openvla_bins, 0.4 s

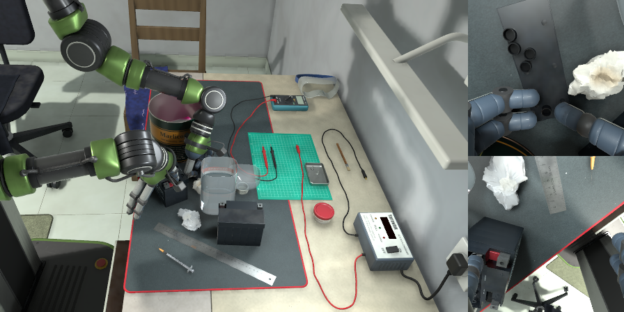R -196 95 1007, -20 63 75, -59 54 -60, 126, tips 0 -75 145, 12 74 147, -12 74 146. L -109 50 1204, -7 73 68, -47 57 -67, 14, tips 0 16 129, 12 -15 131, -12 -15 131. Base. Camera 862, 7 -74 -67

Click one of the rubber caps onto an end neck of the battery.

128 129 129 128 128 128 255 128 128 128 128 128 128 128 128 128 128 128 128 128 128 128 29 128 128 128 128 128 128 128 128 128 128 128 128
